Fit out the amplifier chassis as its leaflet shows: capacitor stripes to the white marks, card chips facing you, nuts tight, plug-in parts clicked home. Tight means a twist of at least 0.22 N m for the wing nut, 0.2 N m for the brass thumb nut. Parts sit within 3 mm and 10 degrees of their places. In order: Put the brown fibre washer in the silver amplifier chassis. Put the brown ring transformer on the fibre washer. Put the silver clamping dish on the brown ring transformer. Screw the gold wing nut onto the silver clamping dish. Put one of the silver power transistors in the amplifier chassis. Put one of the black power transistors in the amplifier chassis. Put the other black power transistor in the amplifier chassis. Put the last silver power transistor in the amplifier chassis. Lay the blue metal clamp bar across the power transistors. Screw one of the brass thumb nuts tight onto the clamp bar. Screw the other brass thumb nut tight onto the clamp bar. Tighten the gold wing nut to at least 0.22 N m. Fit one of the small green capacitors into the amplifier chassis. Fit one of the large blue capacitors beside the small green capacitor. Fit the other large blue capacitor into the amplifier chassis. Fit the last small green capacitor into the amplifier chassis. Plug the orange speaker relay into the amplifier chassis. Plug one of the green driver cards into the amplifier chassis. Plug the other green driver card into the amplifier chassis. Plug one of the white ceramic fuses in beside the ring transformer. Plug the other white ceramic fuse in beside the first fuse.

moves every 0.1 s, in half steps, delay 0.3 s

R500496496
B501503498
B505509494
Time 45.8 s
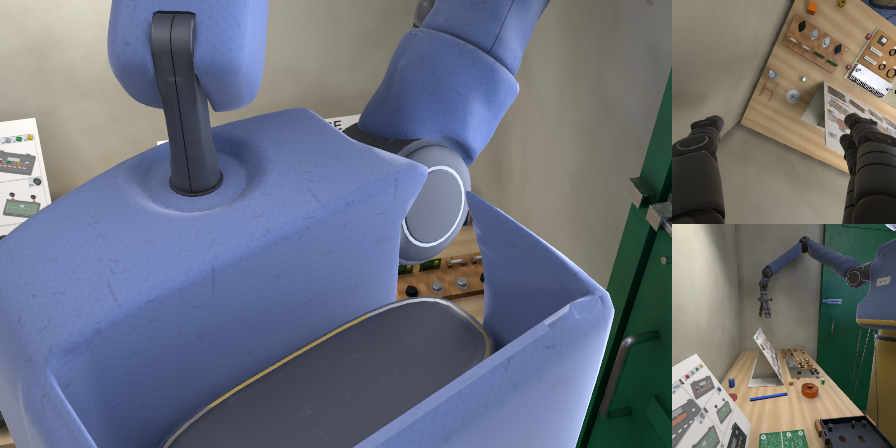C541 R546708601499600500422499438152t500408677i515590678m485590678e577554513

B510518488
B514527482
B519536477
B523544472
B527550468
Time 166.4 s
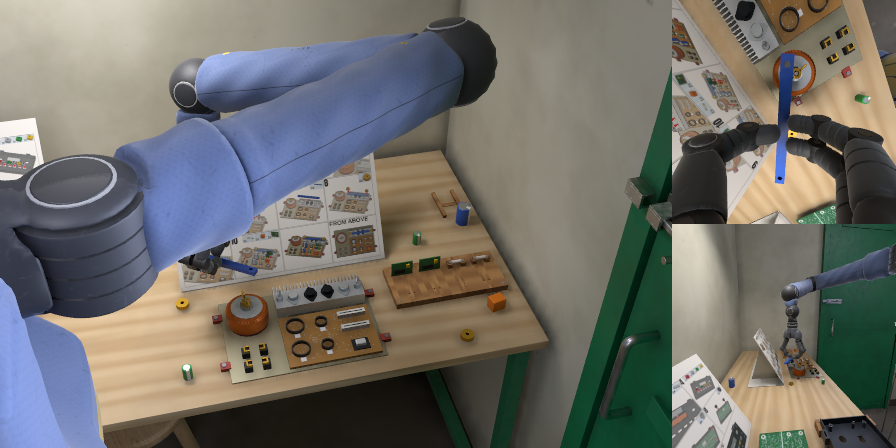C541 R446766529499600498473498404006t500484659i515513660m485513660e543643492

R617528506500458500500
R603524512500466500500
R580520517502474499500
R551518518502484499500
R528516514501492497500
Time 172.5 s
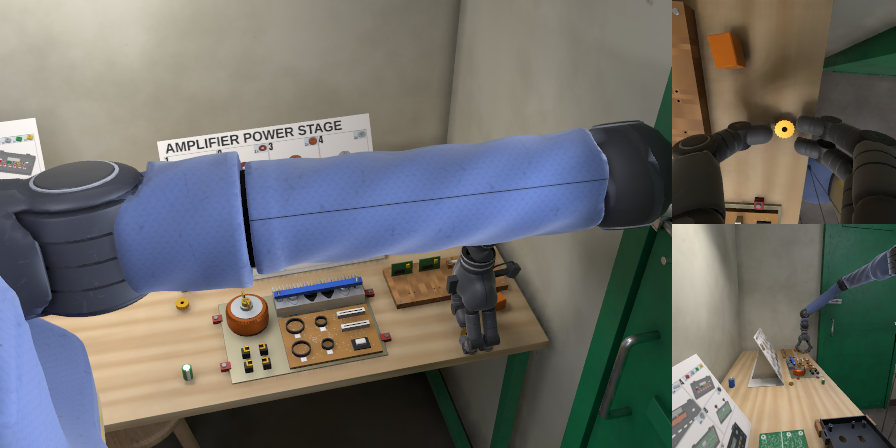C541 R558794511500600500525500403026t500475659i515524660m485524661e574636428

hold
R499496498500502500500t500505500i500495500m500494500
hold
R497498499500502500500i500495500m500494500
Rt500503500i500495500m500494500
Rt500503500i500495500m500494500
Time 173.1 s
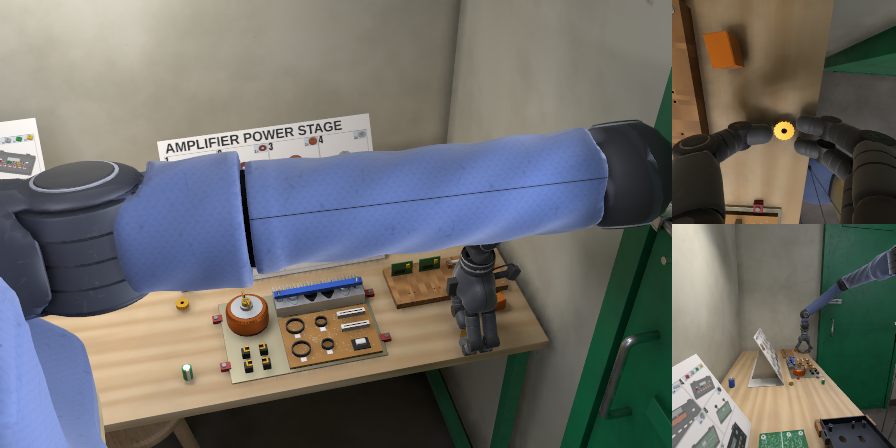C541 R558794511500600501524501403021t500478659i515522660m485521661e574636428

Rt500498500i500495500m500494500
Rt500499499i500499499m500499499
R499496498t500502498i500498498m500498498
R499494498t500506497i500497498m500498498
R496482500500496500500t500507497i500496498m500496498
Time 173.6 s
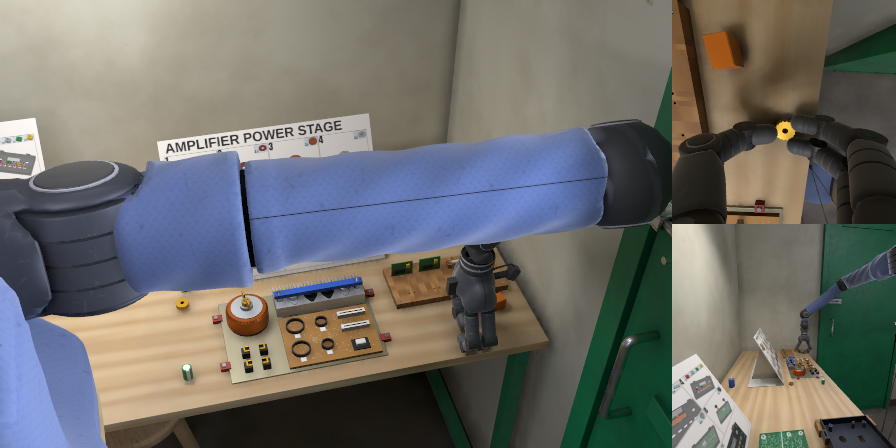C541 R558794511500600500524501403013t500479659i515516661m485513661e574637428

R488470502500490500500
R470462512500474500500t500507497i500494497m500495497
R452462522500456500500
R431464536500438500500
R417464541499426498500
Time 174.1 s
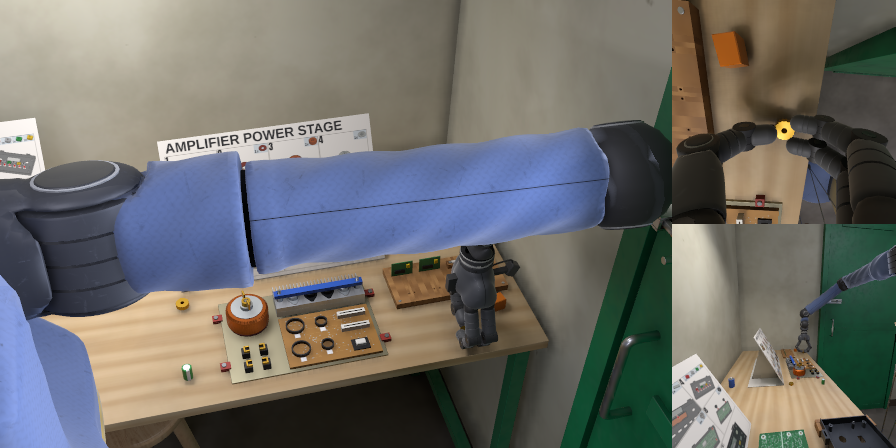C541 R556791512500600500529501404012t500480658i515516660m485514661e574636427

R409466546499418498500
R409468546500414500500
R407470547500414500500
R409470546500414500500
R407472547500416500500
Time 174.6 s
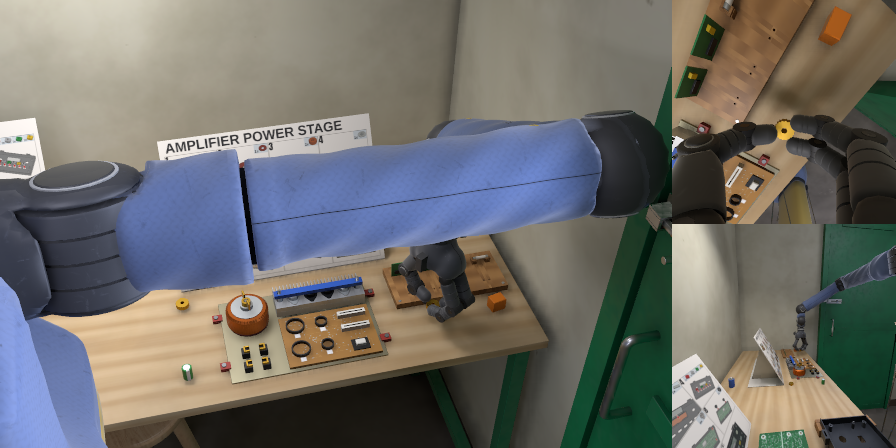C541 R537782522500600501579500439012t500481659i515516660m485514660e572638437

R410476545500418500500
R421482539499428498500
R437490530499442498500
R460506518498464501500
R479516507498482501500e490504528
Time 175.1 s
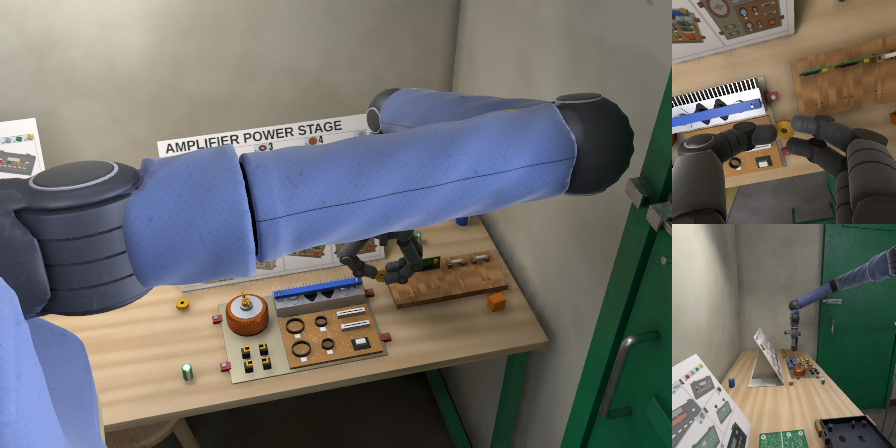C541 R514776534500600501599500511012t500481659i515516660m485514660e567642453

R494514501500494500500
hold
hold
hold
R498498496501500502500
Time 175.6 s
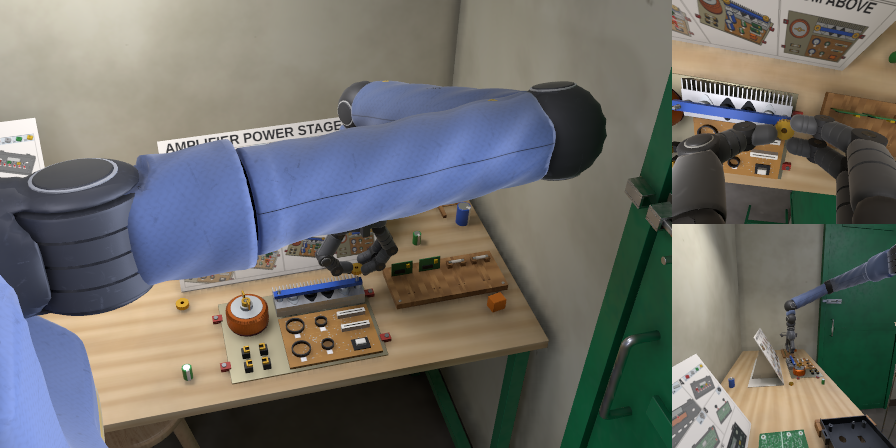C541 R507778538500600500594500534012t500481659i515516660m485514660e564644459

R500502496500500504500
R500506496
R500508496
R499508498
R499506498
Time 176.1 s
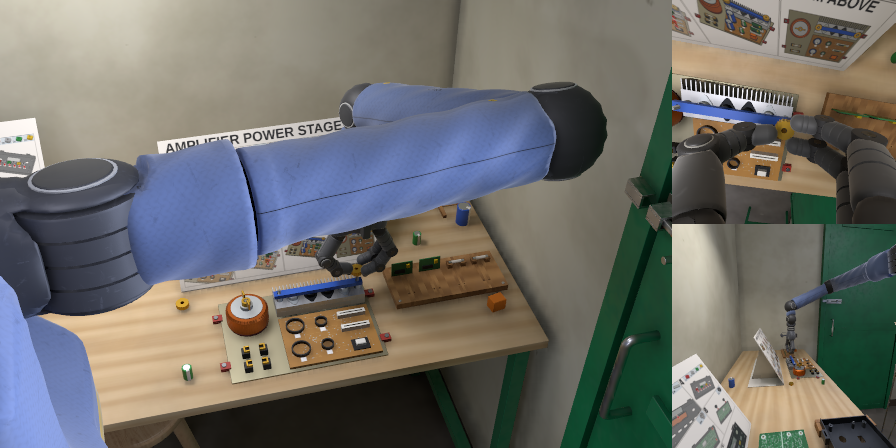C541 R507779538498600500594501534012t500481659i515516660m485514660e564644459

hold
R499502498
hold
hold
R497496499502540499500
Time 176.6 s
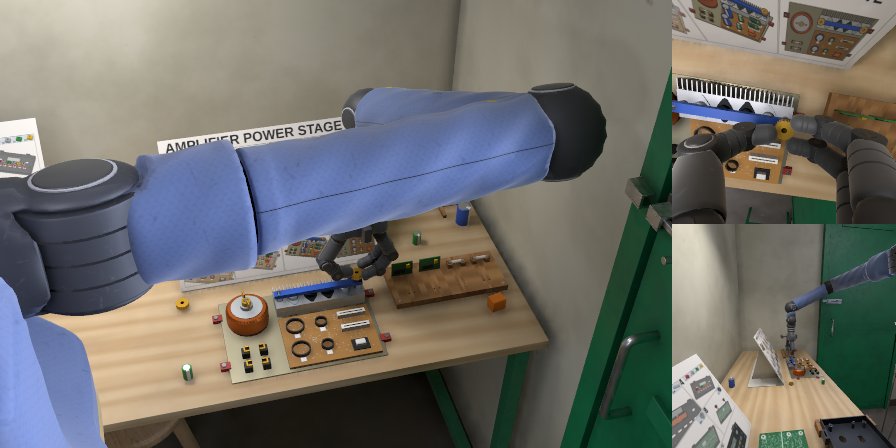C541 R507781538498600500594502534012t500481659i515516660m485514660e564644459

R497494499500580500500
R497494499500600500500
R497496499499602498500
R499496498499602498500
R499494498498600501500
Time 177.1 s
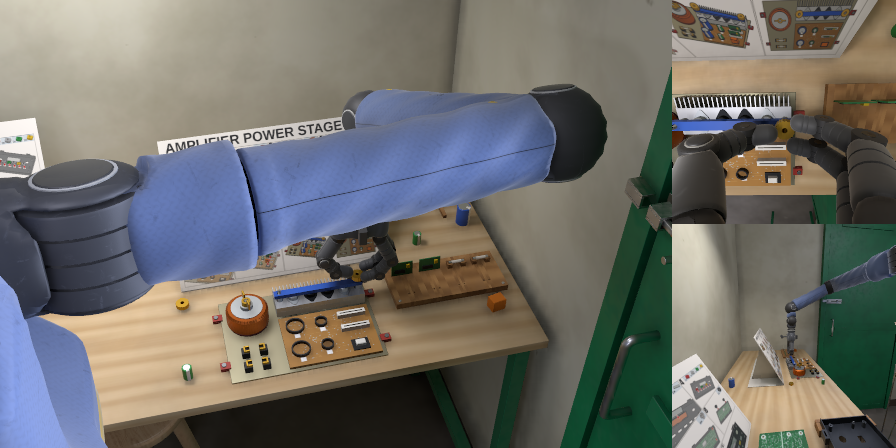C541 R507782538498600500600502499012t500481659i515516661m485514661e564644459

R499494498500600500500
R499494498500600500500
R499494498500600500500
R499496498498600501500
R499496498498602501500
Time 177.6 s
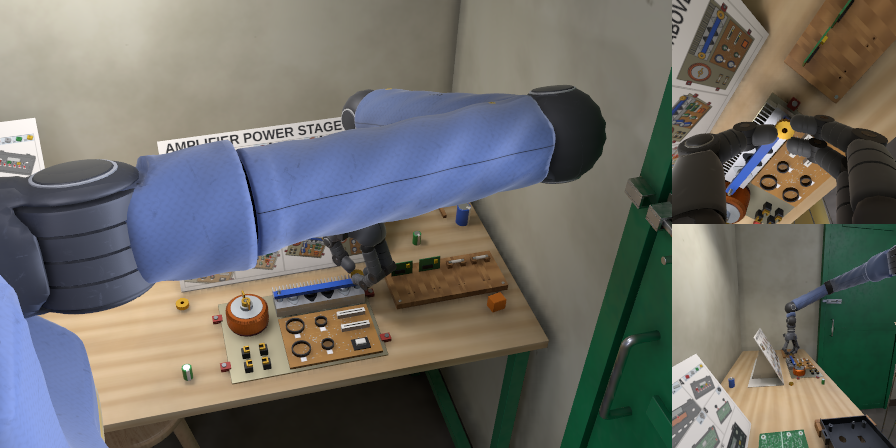C541 R507782538499600501560501420012t500481659i515517661m485514661e564645459

R498494496500602500500
R498494496500600500500e498496505
R498496496498600501500
R498496496498600501500
R498496496498600501500
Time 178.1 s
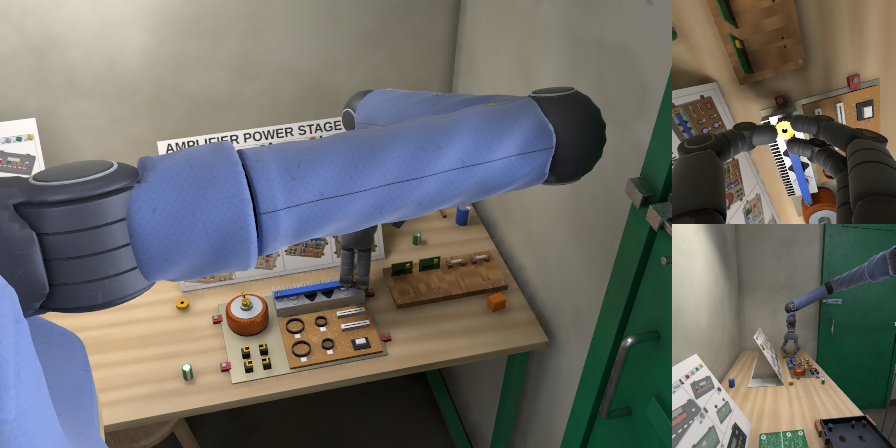C541 R507782538499600501473501404012t500481659i515516661m485514661e564645459

R498496496498600501500
R498496496500600500500
R497496495499600498500
R497494495498600501500
R495494496498600501500
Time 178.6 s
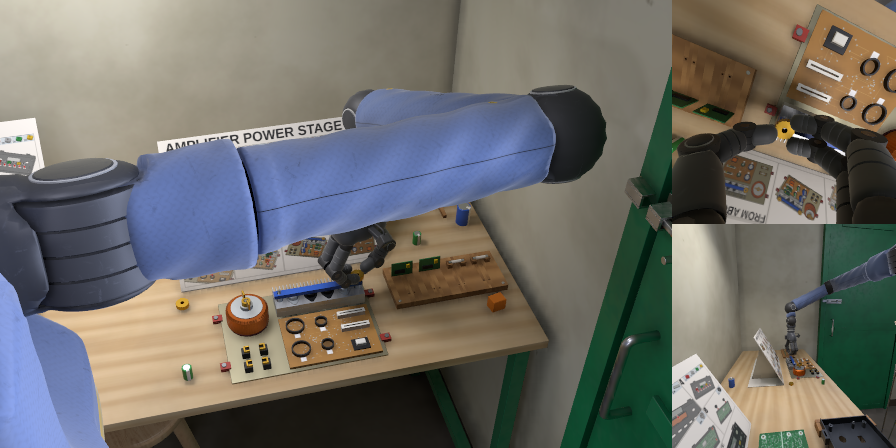C541 R507782538499600501408499462012t500481659i515516661m485514661e564645459

R497496495498600501500
R495496496500600500500
R495496496500602500500
R496496497500600500500
R496494497501600502500e500496504
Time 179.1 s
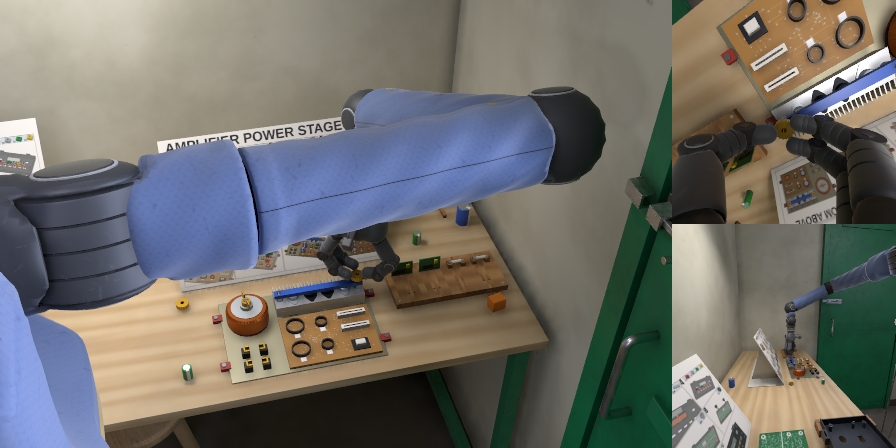C541 R507782538499600500413499549012t500481659i515516661m485514661e564645459

R496494497501600502500
R496494497501608502500
R496496497498608501500
R496494497498602501500
R495494498500600500500
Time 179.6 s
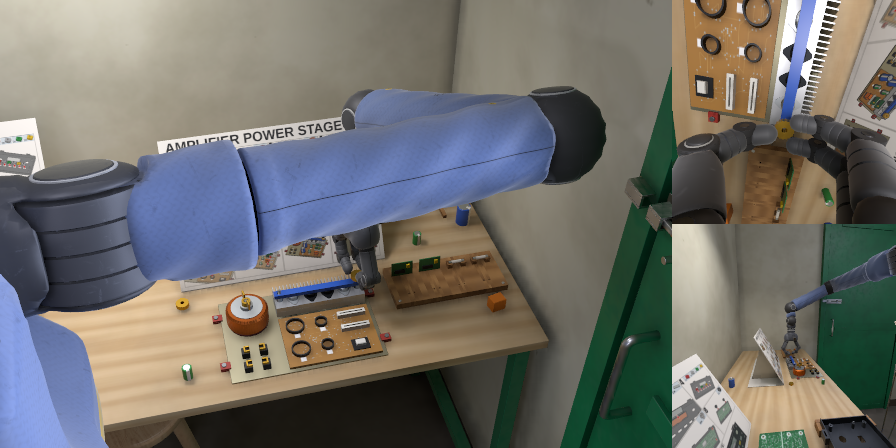C541 R507782538499600500495500600012t500481659i515516661m485514661e564645459

R495494498500578500500
R497494499500540500500
hold
hold
Rt500505498i500495497m500496498
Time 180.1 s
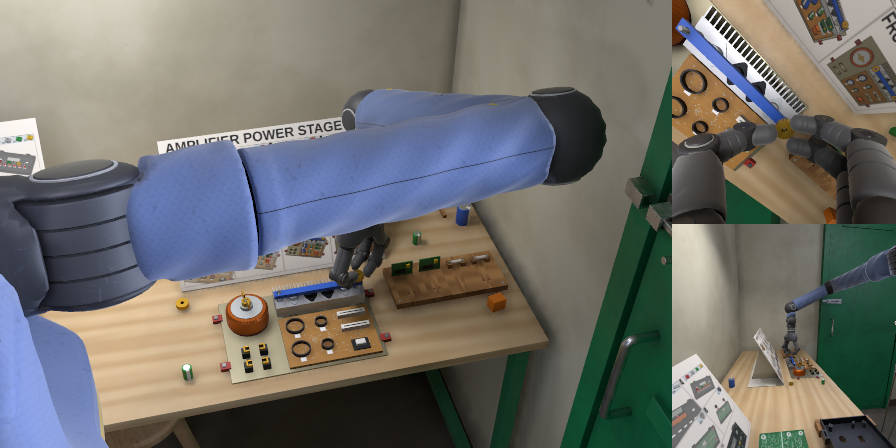C541 R507782538499600500562501579012t500481659i515516661m485514661e564645459

R497496499502492499500t500502499i500498499m500499499
R497496499502474499500t500499500i500501500m500501500
R497496499502452499500t500498500i500502500m500502500
R497496499500428500500t500496500i500504500m500504500
R496496497500410500500t500495500i500505500m500505500
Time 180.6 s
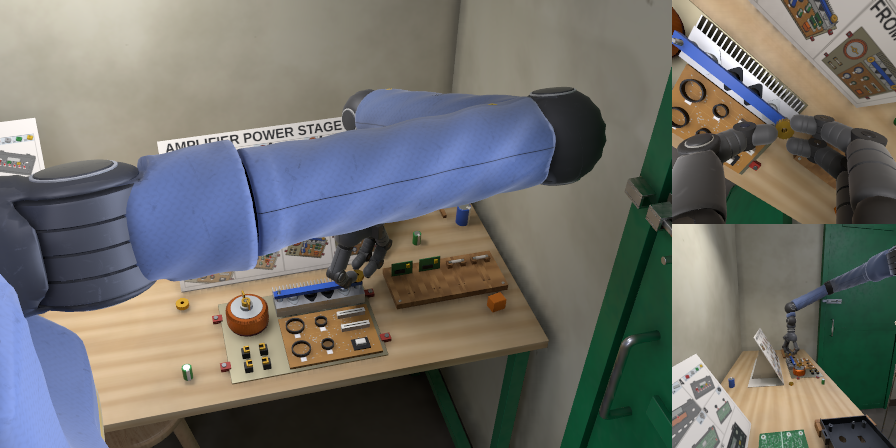C541 R507782538499600500560500580012t500481659i515516661m485514661e564645459

R496496497500402500500t500498500m500506500
R499496498502402499500
R501496497502402499500t500501500
R501496497500402500500
R499498498500402500500i500499499m500500499
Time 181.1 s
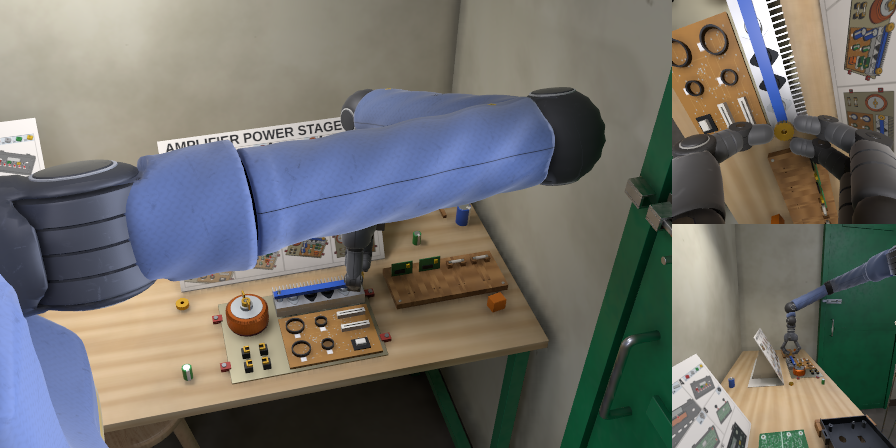C541 R506782538499600500492500600022t500476659i515521661m485520661e564646459

R499498498500402500500e499496507
R498496496502402499500
R497494499502394499500
R498496496500394500500
R499498498500400500500
